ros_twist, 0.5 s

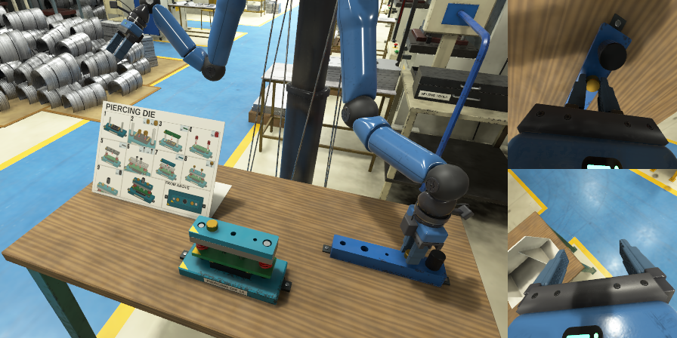R 403 -529 353, 70 -16 -69, -23 -97 0, 94. L 329 598 64, 0 0 -100, 79 62 -1, 25. Base. Camera 960 608 650, -63 -52 -57, -65 76 3

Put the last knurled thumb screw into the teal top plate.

right_twist: {linear: {x: 0.000, y: 0.000, z: 0.000}, angular: {x: 0.00, y: 0.00, z: 0.00}}
right_gripper: {position: 0.094}
left_twist: {linear: {x: 0.087, y: -0.089, z: 0.115}, angular: {x: 0.02, y: 0.01, z: 0.93}}
left_gripper: {position: 0.000}
cmd_vel: {linear: {x: 0.000, y: 0.000}, angular: {z: 0.000}}
